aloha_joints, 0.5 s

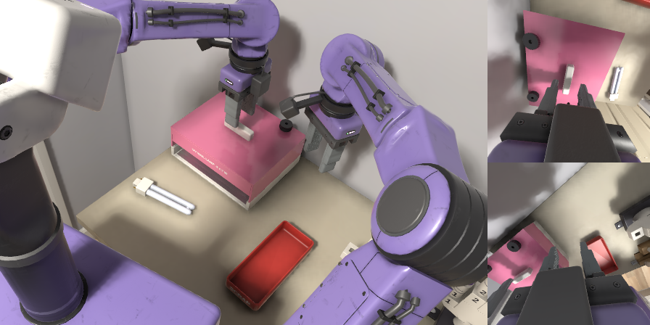R joints 151 17 30 90 -4 -88 93, 520 -169 150, 0 0 -100, -61 -79 0, 44. L joints 144 -11 28 67 19 -91 -45, 545 10 144, 0 0 -100, -98 22 0, 40. Torso joints 578. Base. Camera -64 -229 749, 62 22 -75, 45 -89 11
[2.507, -0.194, 0.487, 1.170, 0.323, -1.580, -0.785, 0.43, 2.641, 0.303, 0.525, 1.566, -0.066, -1.528, 1.620, 0.47, 0.578, 0.000, 0.000, 0.000]

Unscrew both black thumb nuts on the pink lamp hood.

[2.473, -0.207, 0.473, 1.223, 0.276, -1.467, -0.824, 0.43, 2.642, 0.304, 0.525, 1.567, -0.066, -1.527, 1.620, 0.47, 0.578, 0.000, 0.000, 0.000]
